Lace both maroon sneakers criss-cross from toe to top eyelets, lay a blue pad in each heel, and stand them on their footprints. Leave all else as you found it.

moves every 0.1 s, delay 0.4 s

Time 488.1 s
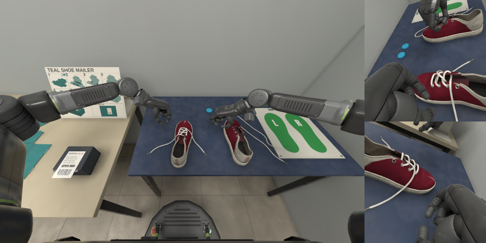C549 R547622346496600491411500545005t518532607i518562608m507544574r490540566l479539560e621551285 L480613345513596476413500452005t515468624i515438625m507456574r490460566l479460560e396555293 E500546

R485501489491482501500 Lt501496499i501504499m500500499r500500499l500500499
R484501489491482501500e479505520 Lt500496499i500504499m500500497r500500497l500500497
R484500488491482501500 Lt500502501i500499501m500500501r500500501l500500501
R484501488491482501500
R484503488490482501500 Lm500500502r500500502l500500502
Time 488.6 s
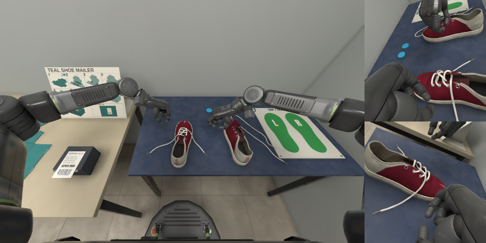C549 R543622342497598483404502529005t518532607i518562608m507544574r490540566l479539560e617553290 L479613345513596476413500452000t515463623i516442624m507456573r490460565l479461559e396555293 E500546

R483507488491482501500 Lm500500501
R483515487491482501500
R483524487492483501500
R486538489494489500500e471523513
R490547491497495500500e478525507
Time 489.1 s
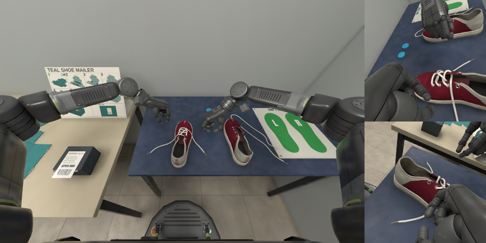C549 R536623336503594467400503498005t518532607i518562608m507544574r490540566l479539560e606557299 L479613345513596476413500452001t515465625i516441626m507457574r490460566l479461560e396555293 E500546

R494544493
R496533495
R498517498
hold
hold
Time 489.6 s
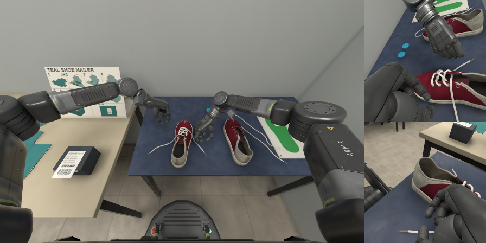C549 R529638330511590458403500475005t518532607i518562608m507544574r490540566l479539560e592567305 L480613345513596476413500452001t515465625i516441626m507457574r490460566l478461559e396555293 E500546

hold
R501508499
R502516499
R502517499
R501510500
R500505499
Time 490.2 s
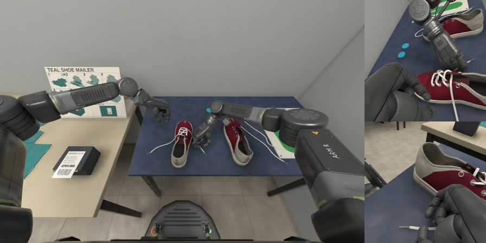C549 R528647329511590458403500474005t518532607i518562608m507544574r490540566l479539560e590573305 L479613345513596476413500452001t515465625i516441626m507457574r490460566l478461559e396555293 E500546

hold
hold
Rt499505500i500495500
hold
Ri501495500
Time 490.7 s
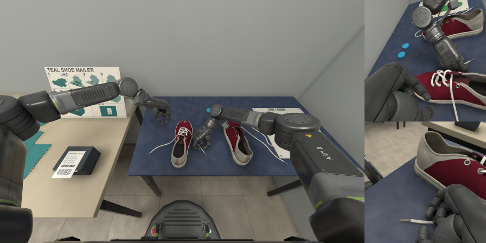C549 R528653329511590458403500475005t518532607i518562608m507544574r490540566l479539560e588577305 L479613345513596476413500452001t515465625i516441626m507457574r490460566l478461559e396555293 E500546

Ri501495500
Ri501495500
Rt500501500i500495500
Rt500502500i500495499
Rt500504500i501496499
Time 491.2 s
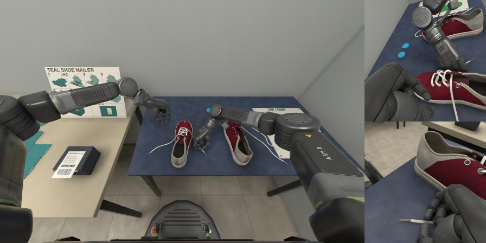C549 R528653329511590458403500475000t518537606i519557608m507544574r490540566l479539560e588577305 L479613345513596476413500452001t515465625i516441626m507457574r490460566l478461559e396555293 E500546

Ri501496499
Rt500504500
Rt500501499i500498499
Rt500504498i500496497m500500498r500500498l500500498
Rt500505497i501495496m500500497r500500497l501500497
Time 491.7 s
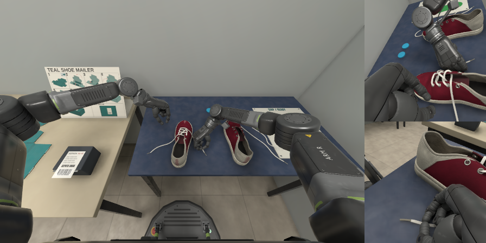C549 R528653329511590458403500475000t518539607i519551608m507544574r490540566l479539560e588577305 L479613345513596476413500452001t515465625i516441626m507457574r490460566l478461559e396555293 E500546

R500498499m500500497
R500487499501501500500i501495497m500500497r500500497l501501497e505490501 L500498501498500499500
R500476499501504500500m500500497r500500497e512482500 L500498502497500498500
R500473500502510499500t500503498i500496497m500500497l500500498
R500479499503516498500t500503498m500500497r500501498l500501498
R500484499504519498500i501497498l500501499
R500487499504519498500
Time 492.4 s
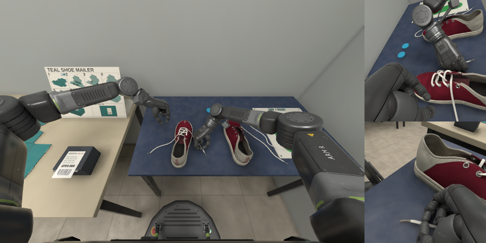C549 R528650329511590458403500475000t518539607i520551608m507544570r490540563l479539556e589575305 L479613346514596474413500452002t515465625i516441626m507457574r490460566l478461559e397555293 E500546

R500488500503519497500m500500501l500500501
R499489500503520497500
R499489500504520498500e517481491
R499489499504519498500
R499489499504519498500
